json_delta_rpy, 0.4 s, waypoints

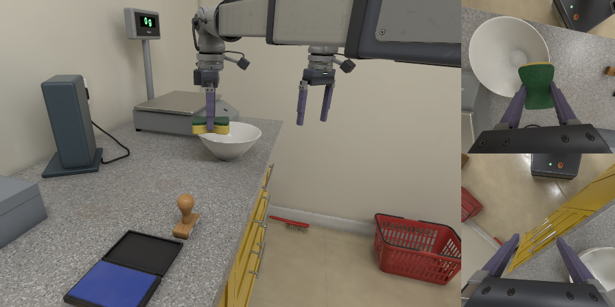R 653 -128 129, 0 0 -100, 0 100 0, 80. L 740 150 129, 0 0 -100, -87 49 1, 45. Camera 123 433 341, 80 -45 -40, -48 -88 2

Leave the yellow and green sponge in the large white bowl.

{"right": {"position": {"x": 0.1, "y": -0.2, "z": 0.1}}, "left": {"position": {"x": 28.0, "y": -71.6, "z": -0.3}, "rotation": {"roll": -0.2, "pitch": -0.1, "yaw": 0.0}, "grip": 0.54}}
